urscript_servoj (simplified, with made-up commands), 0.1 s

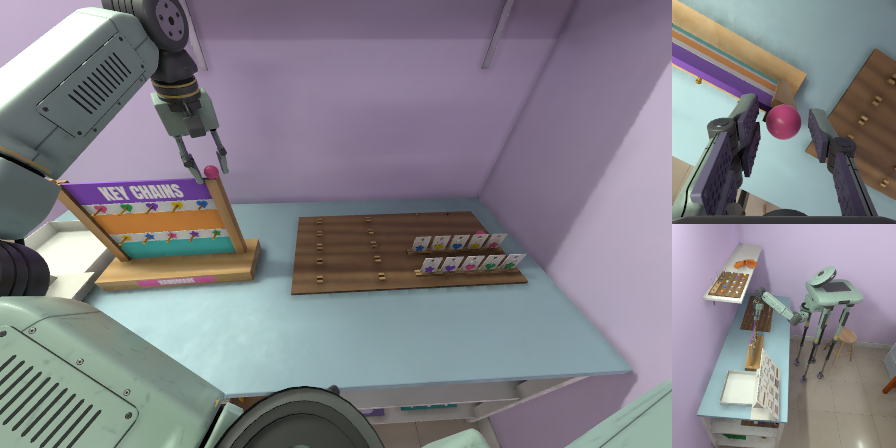R joints -54 114 65 83 75 109 131, 750 69 312, 17 3 -99, 22 -98 0, 43. Torso joints 608. Base. Head -21 42. Camera 234 -30 545, 70 -27 -66, -35 -94 0
servoj([-0.9362, 1.9946, 1.1422, 1.4446, 1.3029, 1.9021, 2.2817])
rq_move(164)
set_torso([0.608])
set_base([0.000, 0.000, 0.0000])
set_head([-0.3622, 0.7251])

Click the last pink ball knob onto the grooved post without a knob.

servoj([-0.9256, 2.0143, 1.1351, 1.4153, 1.2944, 1.9182, 2.2909])
set_head([-0.3601, 0.7246])
